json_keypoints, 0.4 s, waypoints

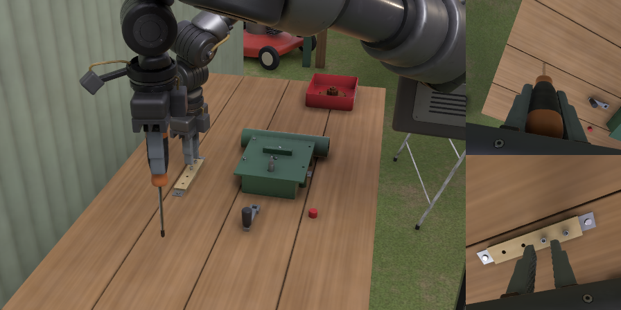R 587 -29 46, 0 0 -100, -5 -100 0, 20. L 451 391 292, 0 0 -100, 30 -95 0, 29. Base. Camera 98 1060 721, 29 -82 -49, -94 -33 -1
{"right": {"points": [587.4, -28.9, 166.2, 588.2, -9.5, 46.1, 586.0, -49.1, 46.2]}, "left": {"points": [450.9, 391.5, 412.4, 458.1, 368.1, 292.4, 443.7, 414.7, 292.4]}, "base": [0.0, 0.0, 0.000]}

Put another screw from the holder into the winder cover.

{"right": {"points": [587.0, -30.7, 151.1, 585.3, -10.3, 31.2, 588.4, -49.9, 31.1]}, "left": {"points": [450.8, 390.5, 413.0, 453.8, 380.8, 293.0, 447.8, 400.3, 293.0]}}
